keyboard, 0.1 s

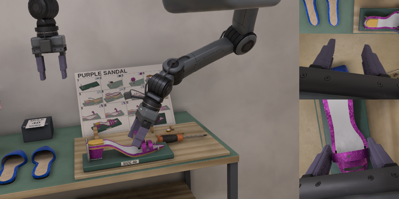R -82 423 1079, -49 87 -10, -22 -1 98, 73. L -316 169 1023, 0 100 1, 100 0 4, 56. Base. Camera 504, -2 25 97, 100 7 0

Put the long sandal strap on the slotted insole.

R> a1 f4 x3
